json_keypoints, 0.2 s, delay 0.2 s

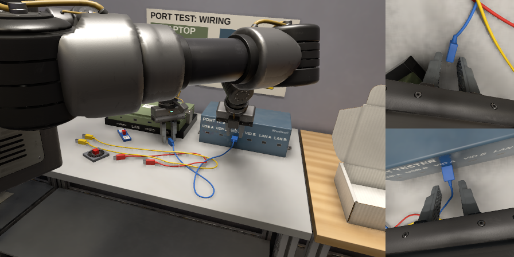R 701 -201 86, 45 16 -88, 34 -94 0, 30. L 623 16 17, -4 -9 -99, -90 43 -1, 26. Base. Camera -65 -561 476, 75 52 -42, 59 -81 6
{"right": {"points": [646.7, -220.4, 190.8, 692.4, -177.6, 85.5, 709.4, -224.4, 85.6]}, "left": {"points": [627.1, 27.4, 136.8, 602.1, 26.0, 17.2, 643.4, 6.3, 17.6]}, "base": [0.0, 0.0, 0.000]}

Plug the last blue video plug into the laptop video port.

{"right": {"points": [646.6, -220.9, 192.5, 692.1, -178.1, 87.0, 709.1, -224.9, 87.2]}, "left": {"points": [627.1, 27.5, 136.2, 613.7, 20.5, 16.7, 631.7, 11.9, 16.8]}, "base": [-0.1, 0.0, 0.000]}
